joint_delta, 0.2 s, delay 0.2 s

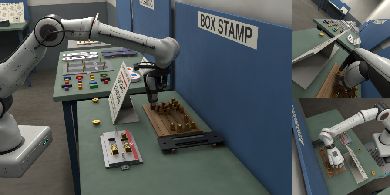R joints -13 39 70 10 99 -140, 619 276 51, -2 5 -100, -40 91 6, 9, tips 21 45 177, 22 87 178, 9 62 105, -14 57 94, -30 55 85. Torso joints 356. Base. Camera 810 -1025 563, -15 92 -35, 99 15 -4

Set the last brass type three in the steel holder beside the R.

R501502505504493498492t500507500i501494500m500500500r500501499l500501499 B500500500
